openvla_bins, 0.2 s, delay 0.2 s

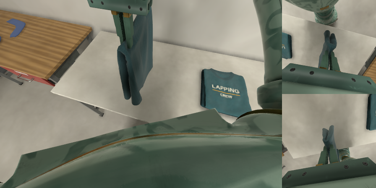R 15 -299 326, 0 45 90, 96 26 -13, 7. L -38 -137 246, 0 44 90, -96 -26 12, 6. Base. Camera 591, 0 -44 -90

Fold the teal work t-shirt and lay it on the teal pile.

128 128 128 128 128 128 11 128 127 128 128 128 128 9 128 128 128
